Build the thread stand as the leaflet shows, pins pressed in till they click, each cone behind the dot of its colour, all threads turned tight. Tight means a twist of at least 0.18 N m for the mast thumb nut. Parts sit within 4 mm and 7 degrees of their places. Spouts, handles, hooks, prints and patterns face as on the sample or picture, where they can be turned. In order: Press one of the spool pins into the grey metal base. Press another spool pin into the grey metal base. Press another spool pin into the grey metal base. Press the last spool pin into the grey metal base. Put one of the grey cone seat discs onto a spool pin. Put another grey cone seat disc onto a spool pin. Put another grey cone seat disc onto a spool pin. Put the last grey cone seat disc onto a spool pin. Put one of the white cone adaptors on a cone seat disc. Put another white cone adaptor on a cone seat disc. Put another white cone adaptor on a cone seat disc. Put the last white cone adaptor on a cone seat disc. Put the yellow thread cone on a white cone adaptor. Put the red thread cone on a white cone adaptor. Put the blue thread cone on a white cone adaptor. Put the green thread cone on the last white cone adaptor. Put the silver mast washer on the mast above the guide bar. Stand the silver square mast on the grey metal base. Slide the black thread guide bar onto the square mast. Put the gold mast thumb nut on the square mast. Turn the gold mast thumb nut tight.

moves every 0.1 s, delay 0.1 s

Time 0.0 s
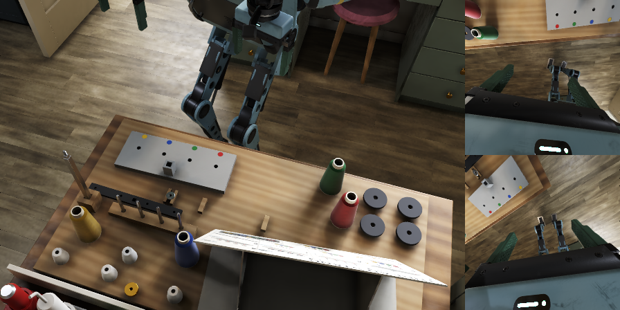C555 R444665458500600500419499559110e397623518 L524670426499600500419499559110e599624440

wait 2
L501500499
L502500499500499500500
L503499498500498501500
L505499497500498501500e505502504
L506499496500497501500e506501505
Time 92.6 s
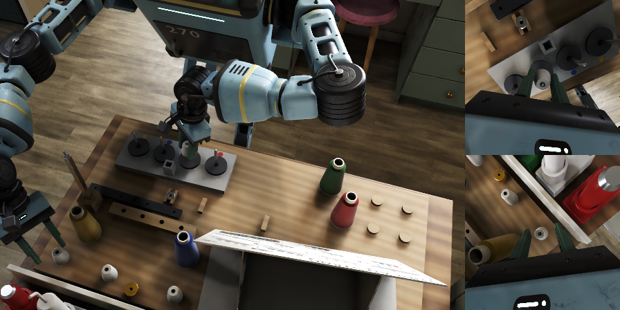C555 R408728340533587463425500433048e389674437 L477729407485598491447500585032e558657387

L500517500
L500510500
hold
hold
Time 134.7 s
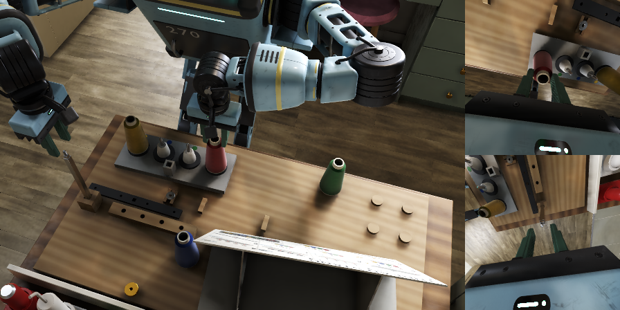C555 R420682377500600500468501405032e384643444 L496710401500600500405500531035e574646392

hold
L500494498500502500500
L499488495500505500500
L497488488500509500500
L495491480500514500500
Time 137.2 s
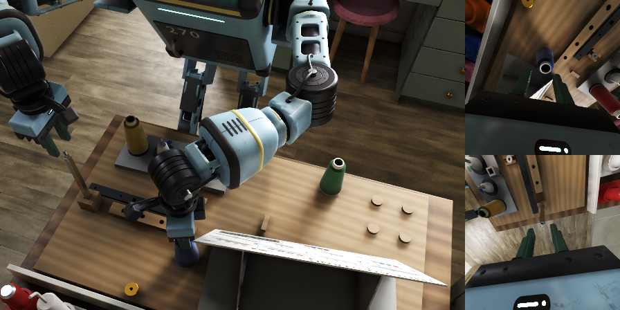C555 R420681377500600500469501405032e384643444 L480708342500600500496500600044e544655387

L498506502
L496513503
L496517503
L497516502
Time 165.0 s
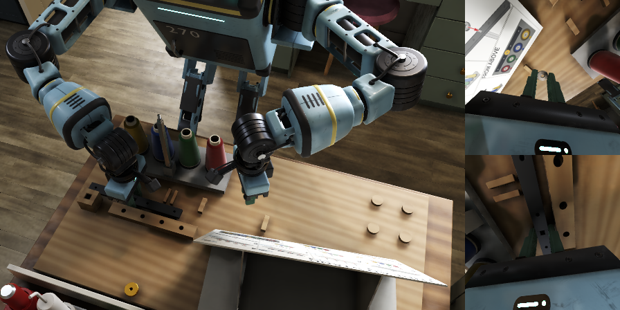C555 R447742380500600500468500405023e394673435 L514717368500600500479500598020e588654396

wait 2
R499493500
R500483500
R500470500
R500462501e496478501
R501453501500499500500e497474501
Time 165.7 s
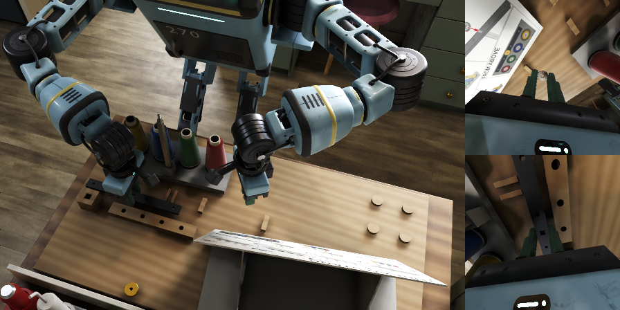C555 R446733380500600500468500405023e392666435 L514717367500600500479500598020e588654396

R502448501e500472501
R504445502501499500500e503470501
R506447504501498500500
R510449506
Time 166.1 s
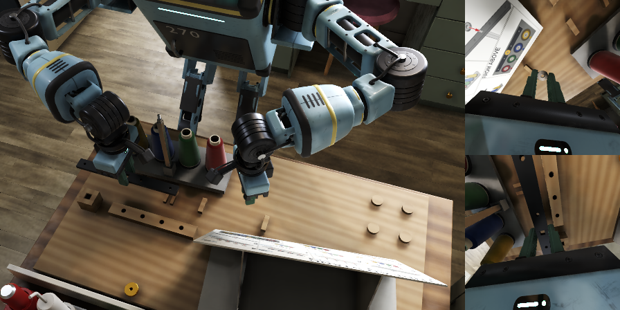C555 R448710381500600500469500405023e393654435 L514717367500600500479500598020e588654396

R515449509500499500500
R522452513500499500500e513474500
R528459517500499500500e516474500
R533465519500499500500
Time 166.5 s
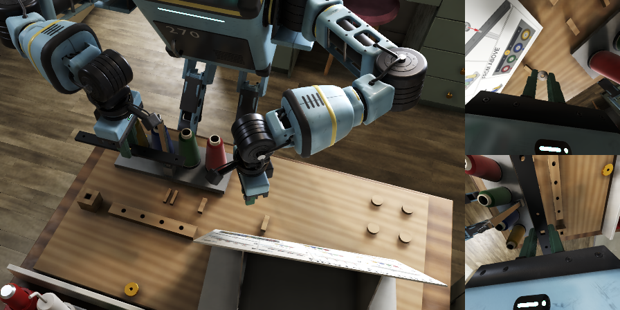C555 R455688385500600500471500404023e399643435 L514717367500600500479500598020e588654396

R533472519500499500500
R526483515
R516494509
R507499504
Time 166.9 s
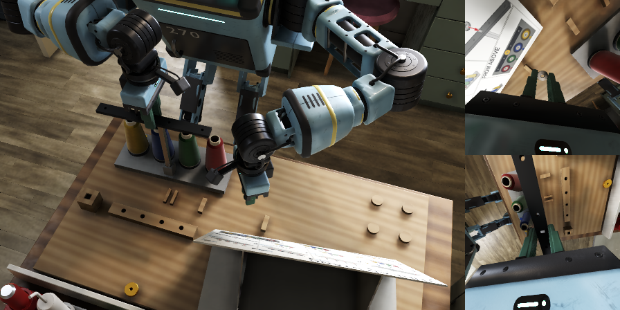C555 R468678392500600500472500404023e405638434 L514717368500600500479500598020e588654396

R502500501
hold
hold
R498503506
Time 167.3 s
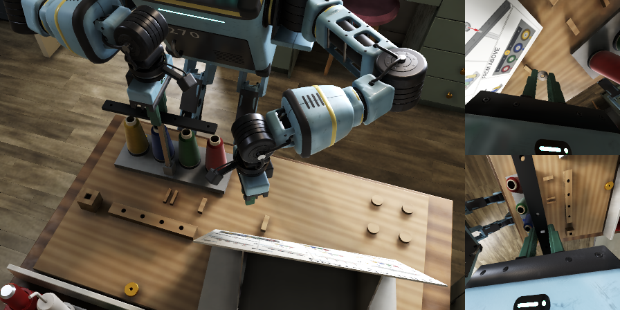C555 R469678393500600500472500404023e405638434 L514717367500600500479500598020e588654396

R497506511
R496506512
R497506510
R498507506
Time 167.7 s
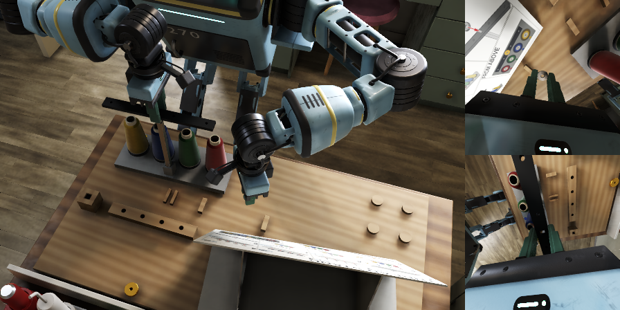C555 R468681398500600500472500404023e402639435 L514717367500600500479500598020e588654396

R499508502
R500508501
R500508500
hold
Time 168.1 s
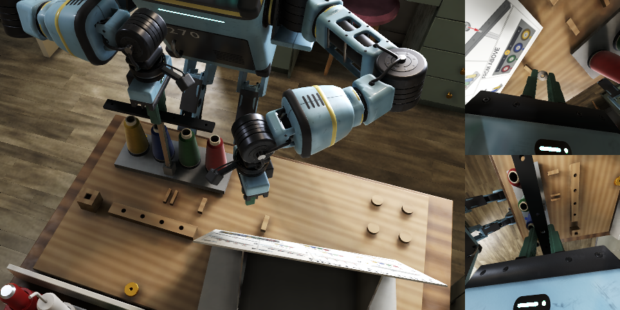C555 R468684398500600500472500404023e401641435 L514717367500600500479500598020e588654396

hold
hold
R501501500
R501503500
R500505500e499498501
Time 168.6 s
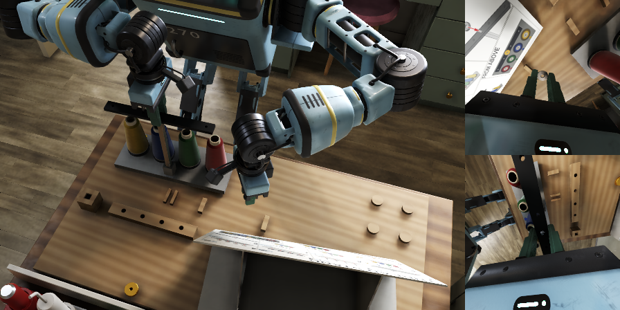C555 R468685398500600500472500404023e401642435 L514717367500600500479500598020e588654396

R500505500e499498501
R500505501
R500506500
R500504500
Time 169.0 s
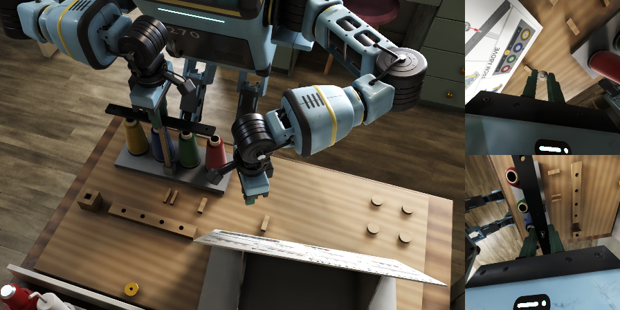C555 R468687398500600500472500404023e400642435 L514717368500600500479500598020e588654396

hold
hold
hold
R500500500
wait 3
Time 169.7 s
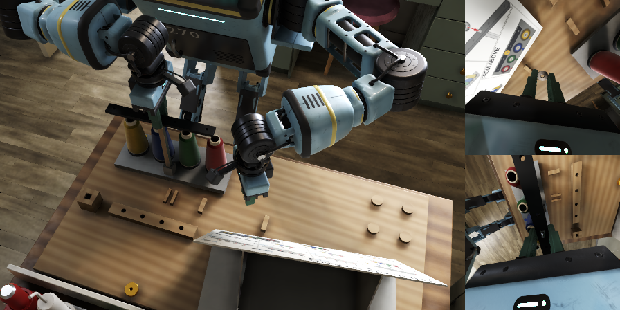C555 R468687398500600500472500404023e400642435 L514717367500600500479500598020e588654396

R500500500500500500510 L500491500
R500499499 L499482500
R499494499 L497470501
R497487500 L495460503
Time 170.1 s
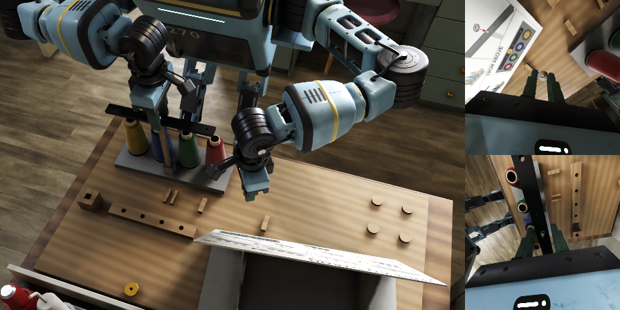C555 R468686398500600500472500404033e400641435 L514710368500600500479500598020e587651396

R487480498 L490455506e490478500
R475476494 L483455509e486477499
R463484490 L475460513e480478497
R456496488 L470465517e475479496
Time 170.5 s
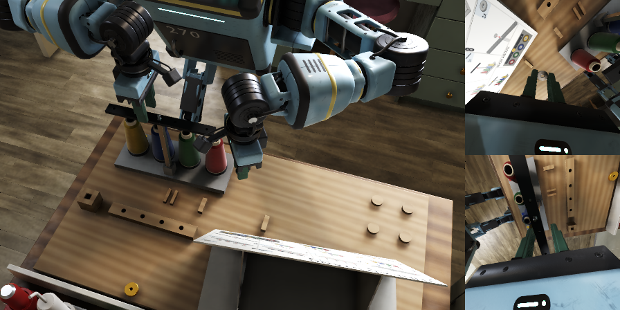C555 R458677396500600500472500404033e395638439 L507690372500600500479500598020e582642396

R453504487 L464472519e471482495
R453509488 L461480522e467484495
R453510487 L459485523e465485496
R454511488 L458489524e463487497
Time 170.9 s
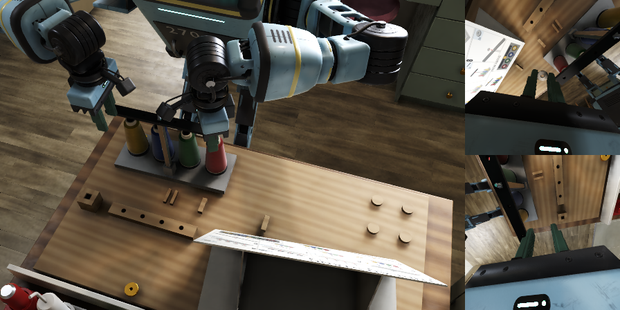C555 R437680390500600500472500404033e384642444 L490680382500600500479500598020e568634394

R454511488 L457491524e461489498
R454510488 L456492524e460489500
R458511489 L459493522
R463512490 L464495520
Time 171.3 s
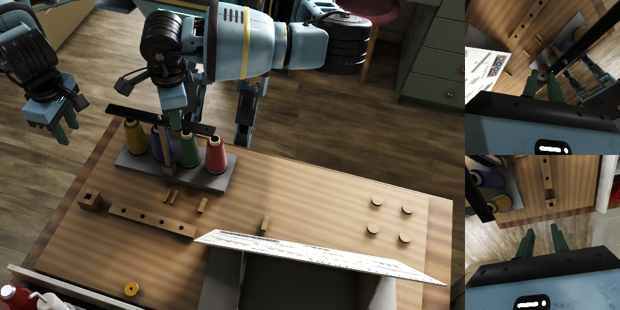C555 R417685386500600500472500404033e376647449 L471677393500600500479500598020e550629394

R474512493 L475501514
R486510496 L485505509
R495506498 L493504504
R499502499
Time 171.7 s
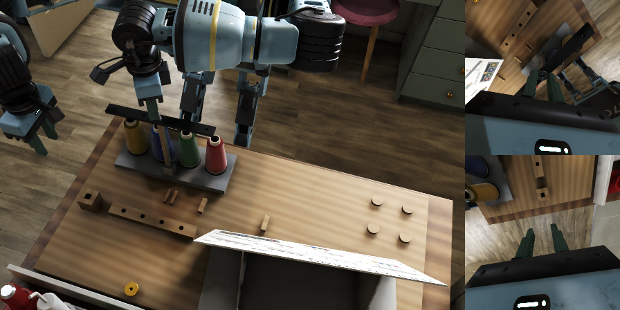C555 R409689384500600500472500404033e373649451 L464678398500600500479500598020e542629395

hold
hold
L504504502
L507507503
L507507503
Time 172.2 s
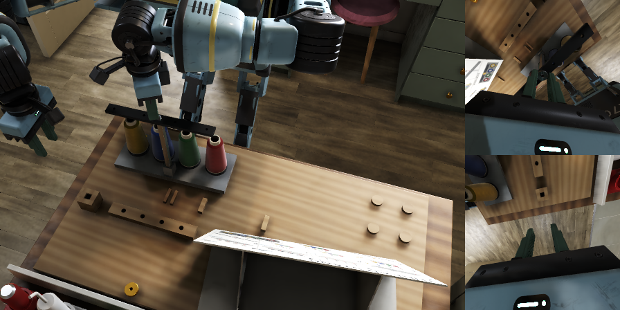C555 R409690383500600500472500404033e373649451 L465679398500600500479500598020e544630394

L505506502
L502506500
L500506500e500500500
L500504500e500498501
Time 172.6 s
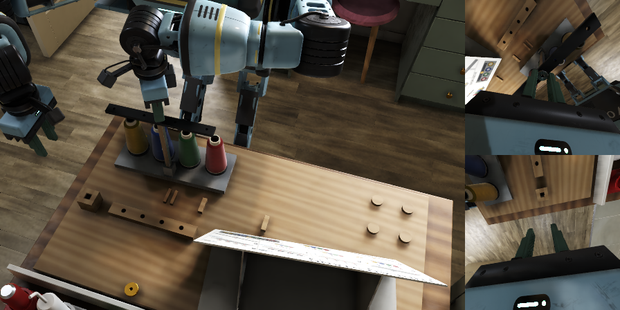C555 R409690383500600500472500404033e373649451 L466682399500600500479500598020e545631394

hold
hold
hold
L500503500
L500506500
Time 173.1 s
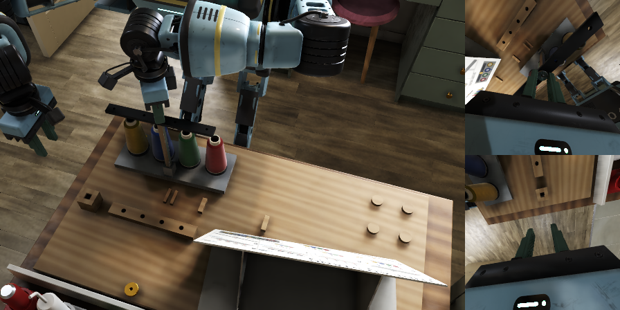C555 R409690383500600500472500404033e373649451 L466682399500600500479500598020e545631394

L500507500
L500505500
L500503500
hold
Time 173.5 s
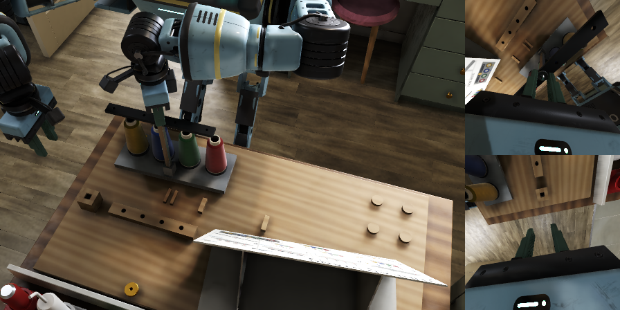C555 R409690384500600500472500404033e373649451 L466684399500600500479500598020e545631394

hold
L500500500
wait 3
L500500500500500500510
hold
hold
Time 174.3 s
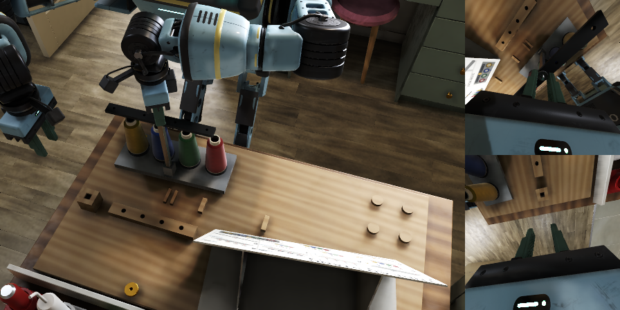C555 R409690384500600500472500404033e373649451 L466684399500600500479500598030e545631394

hold
L500498500
L500491499
L498485494499498502500
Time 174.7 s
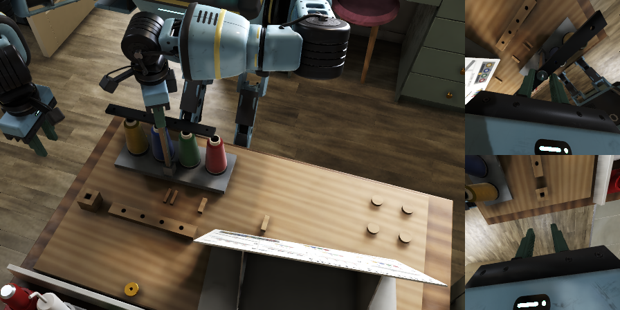C555 R409690383500600500472500404033e373649451 L466684399500600500479500598030e545631394

L495481480497494505500
L493486466496492507500
L491500457496492508500e503506497
L490513452496492507516e500511495
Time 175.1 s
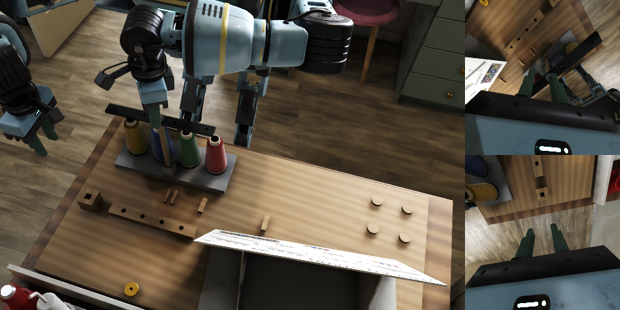C555 R409689384500600500472500404033e373649451 L464677388492600495470502595030e547631394

L490519452496493506500e497515494
L490522453496493506500e496517494
L490523454497493506500e494519494
L490523454497494506500e491517495
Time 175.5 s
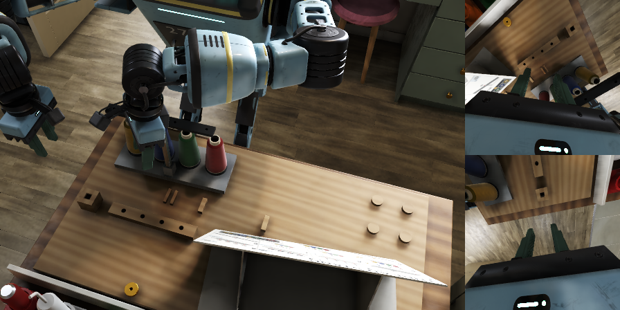C555 R409690384500600500472500404033e373649451 L459686368483598489460503591046e544638391

L491524455496494506500
L491525455495493506500
L491527456496493507500
L491530457496492507500
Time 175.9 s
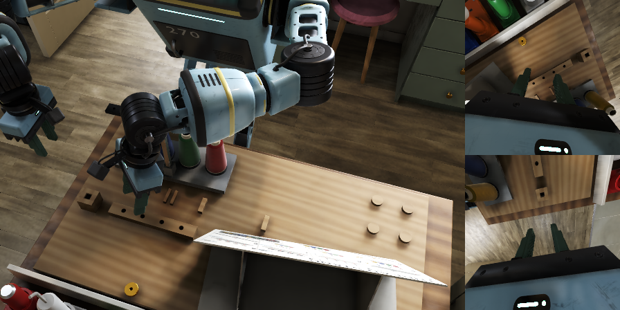C555 R409690383500600500472500404033e373649451 L454696348476595483451503587046e539648389

L491533460495492508500
L492536464495492508500
L493539468496493506500e486525501
L494542473496494505500e485524502
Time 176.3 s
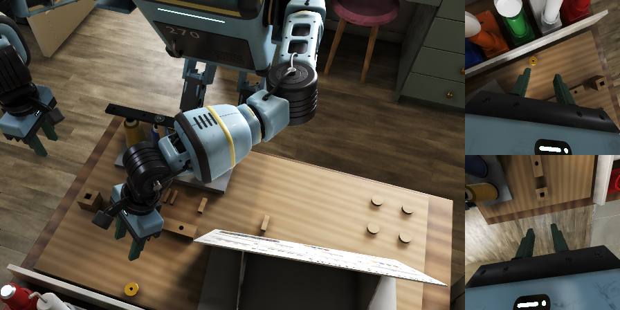C555 R409690383500600500472500404033e373649451 L450711331468591474440501580046e532659388

L495541480496495505500
L497538488497495505500
L498529494498496504500
L499517498
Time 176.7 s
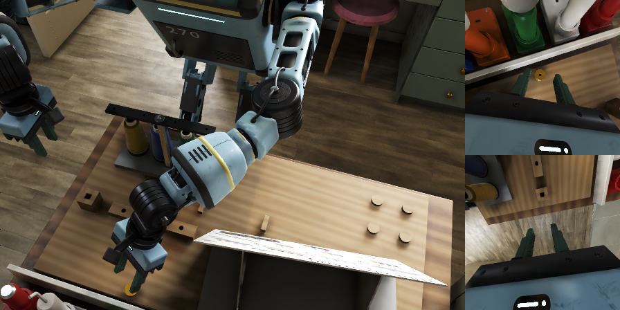C555 R409690383500600500472500404033e373649451 L449728324464588468434500575046e529669389

L499508500499499501500
hold
hold
hold
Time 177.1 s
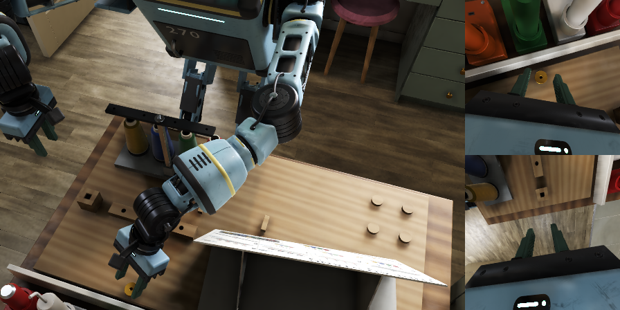C555 R409690383500600500472500404033e373649451 L448731323463586466433500574046e530670389

L500506500
L499513500
L499517500
L500515499
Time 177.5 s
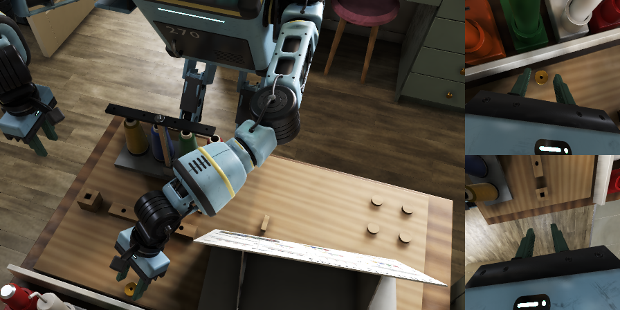C555 R409690383500600500472500404033e373649451 L448736323463587466433500574046e528673390

L500511500
L500507500
hold
hold
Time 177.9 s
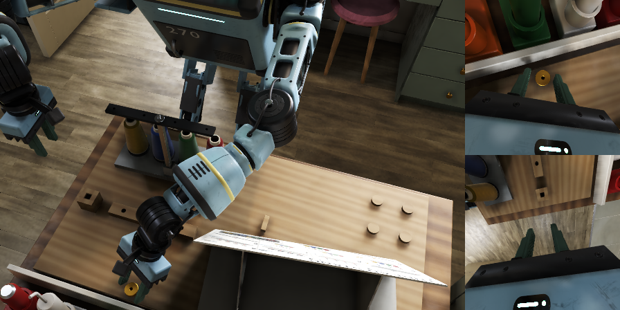C555 R409690383500600500472500404033e373649451 L448739323463587466433500574046e528675390

L499500500500500500460
L500500500500500500460
L500500500500500500460
L500500500500500500471
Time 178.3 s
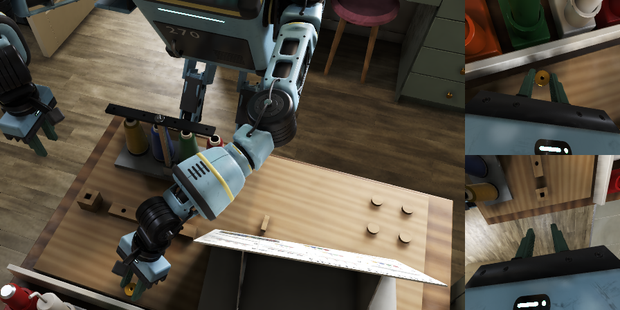C555 R409690383500600500472500404033e373649451 L448739323463587466433500574029e528676390

hold
hold
L500491500500499500500
L500481500500498500500
L501468502500495500500e507476496
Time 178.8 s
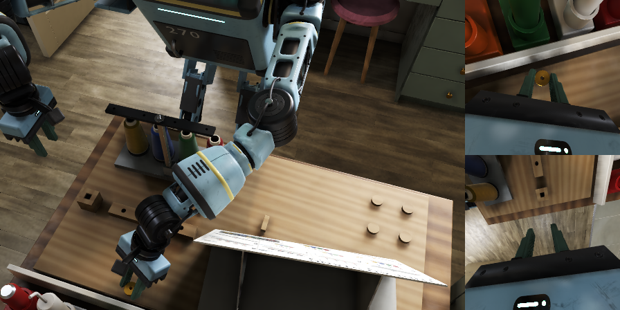C555 R409690383500600500472500404033e373649451 L448735323463586466432500573029e528673390

L502460505501493500500e509471496
L503454510501491500500e512466497
L504454517500491500500
L506456523500491500500
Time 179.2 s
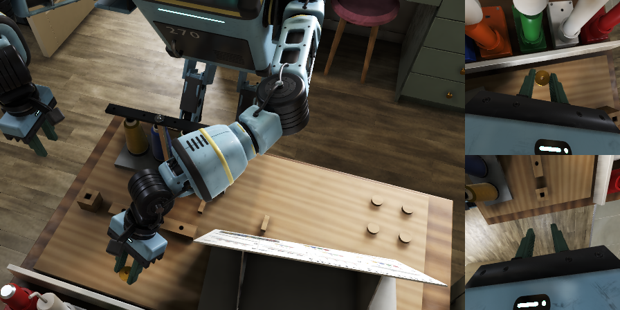C555 R409690383500600500472500404033e373649451 L449716328468586461423500564029e534659388

L507459528501490500500
L507463532501489500500e514467504
L507467536501489500500e514467506
L508470540501490500500e513469507
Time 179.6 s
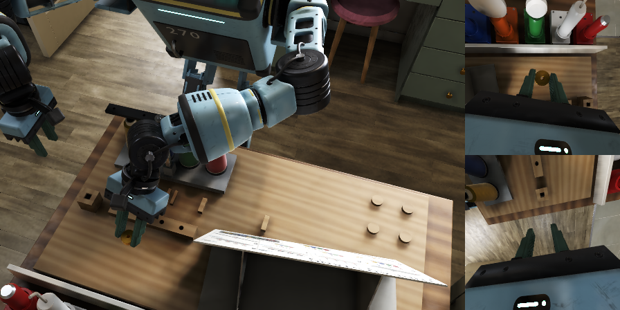C555 R409690384500600500472500404033e373650451 L453700341474586457414500551029e541644389

L509472542501490500500
L510477544501490500500
L509478544501491500500
L509480545501491499500e504476510
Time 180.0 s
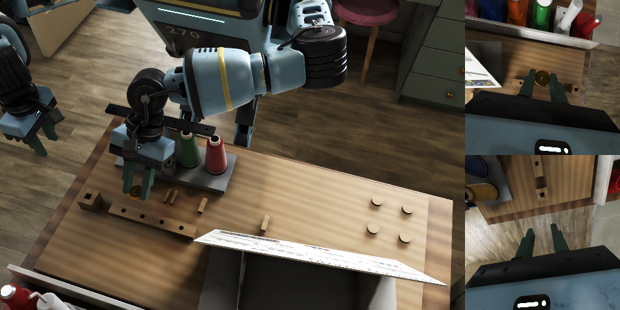C555 R409690383500600500472500404033e373649451 L458687362482586453407500536029e546633393

L509480546501491499500e502476511
L509481546501491500500e501478511
L509481545501491500500e499479512
L509482544501491500500e497482511
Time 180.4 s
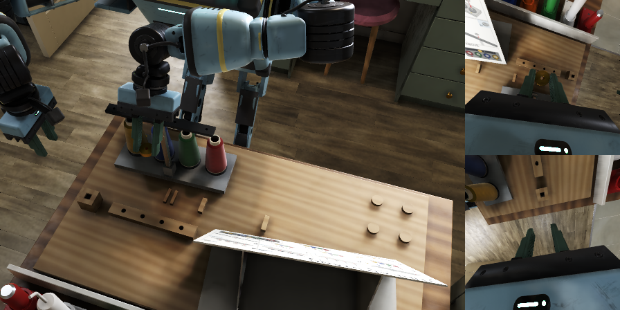C555 R409690383500600500472500404033e373649451 L463679380487586451403500524029e547623398

L508485540501492499500e495493504
L505492529501494499500e494499501
L503501517501496500500
L501503509501498500500
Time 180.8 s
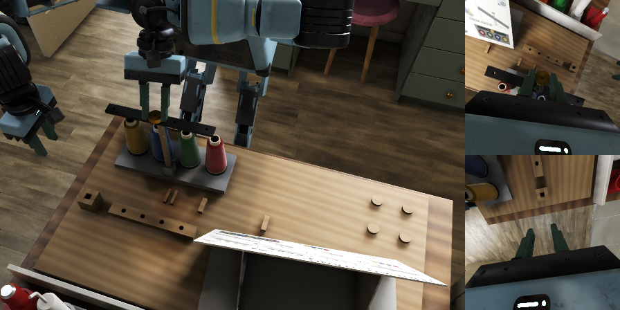C555 R409690384500600500472500404033e373650451 L466676392492586450401500515029e546621399

hold
hold
hold
L500502504
L500504509
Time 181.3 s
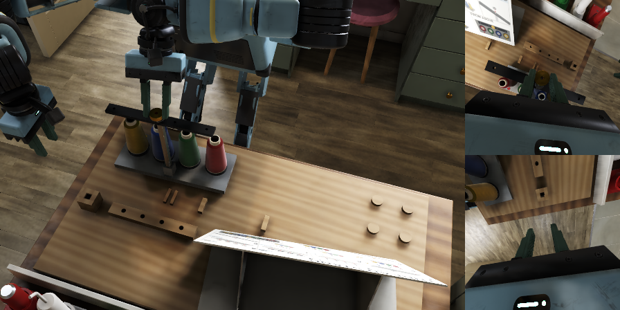C555 R409690383500600500472500404033e373650451 L466677394493587451401500514029e545621399

L500505509
L500505506
L499505503
L500506501
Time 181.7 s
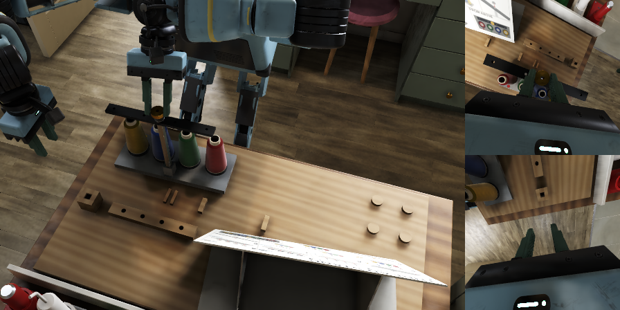C555 R409690384500600500472500404033e373650451 L466678397493587451401500514029e544621399

L500507501
L501509501
hold
hold
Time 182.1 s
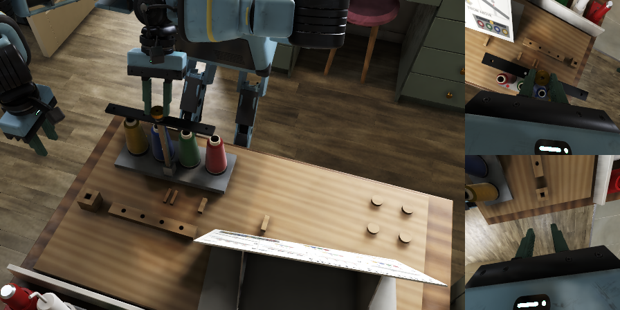C555 R409689384500600500472500404033e373650451 L466679397492586450401499514029e544621399

L500509498
hold
hold
L501504500
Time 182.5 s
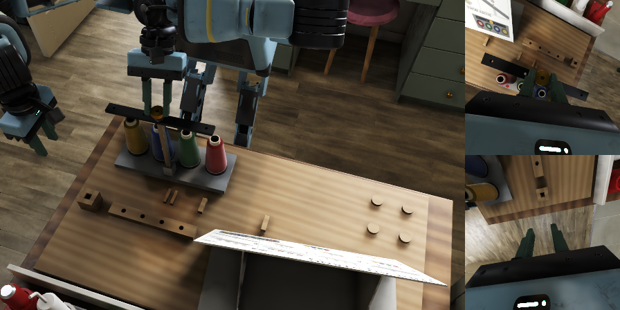C555 R409690384500600500472500404033e373650451 L466679397492586450401499514029e544621399

L501500500
L501499499
L500498499
L500500500
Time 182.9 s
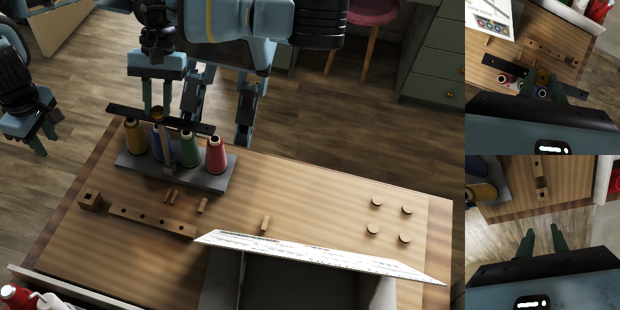C555 R409690383500600500472500404033e373650451 L466679397493587451401500514028e544621399

L500504500
L500506500
L500506500
hold
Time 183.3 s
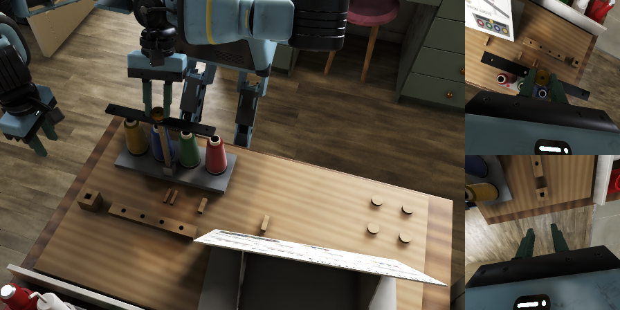C555 R409690383500600500472500404033e373650451 L466680397493587451401500514029e544622399

hold
hold
L500502500497500500500
L500502500493500501500
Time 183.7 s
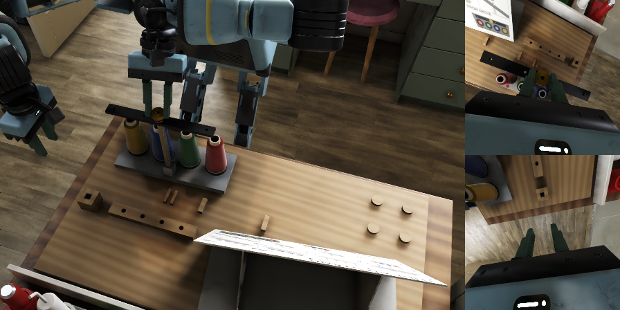C555 R409690384500600500472500404033e373650451 L466680397492586450401500514028e543621399

L501502500492500501500
L501501500494500500500e496493505
L500501500496500500500
L500502500498500500514
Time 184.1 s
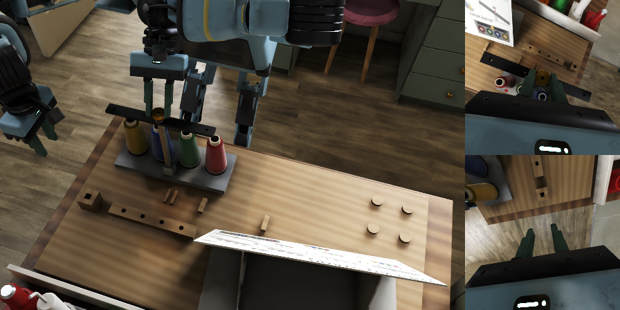C555 R409689384500600500472500404033e373650451 L466680397491580441401500514029e542619401

hold
hold
hold
L500499500501500500500
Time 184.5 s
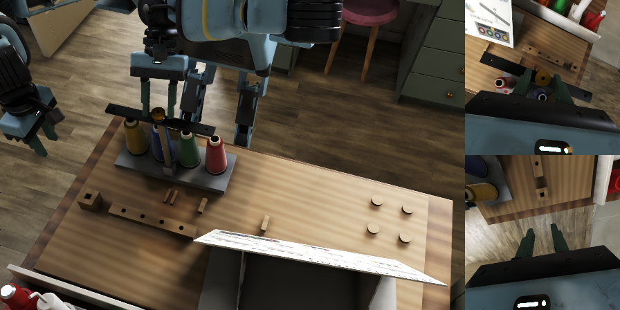C555 R409690383500600500472500404033e373650451 L466681397491580441401500514043e542619401

L500500500506500499500
L500501500512500499500
L500502500516500498500
L500501501517500498500
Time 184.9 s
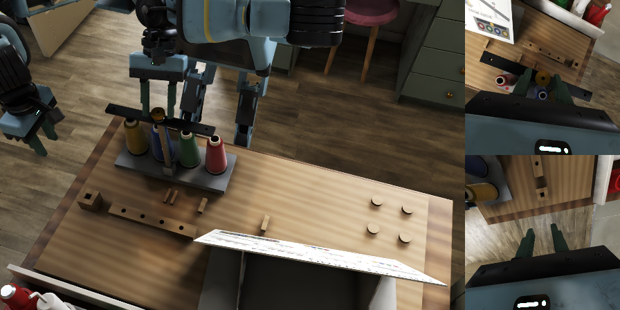C555 R409690384500600500472500404033e373650451 L466681397493587451401500514043e544622398

L500501501518500498500
L499501502519500498500
L500501501519500498500
L500500501518500498500
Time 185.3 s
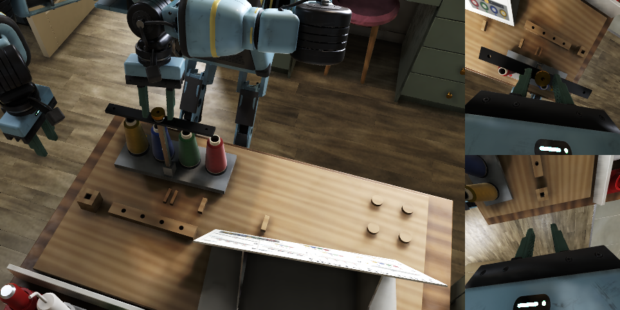C555 R409690384500600500472500404033e373650451 L466682398497597477401500514043e545629395

L500500501516500498500
L499500501513500499500e498507497
L500500501507500499500
hold
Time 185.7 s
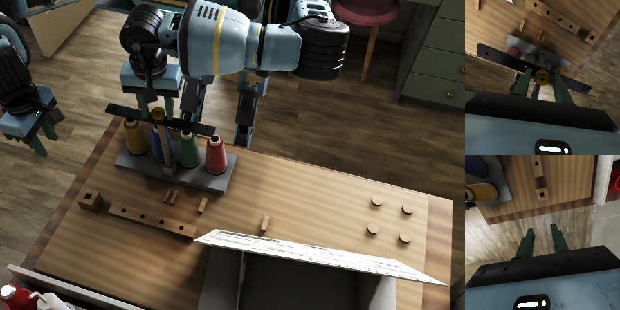C555 R409690383500600500472500404033e373650451 L466682398500600499401500514043e544632393

L500500501500500500500
hold
hold
hold
L500501501500500500460
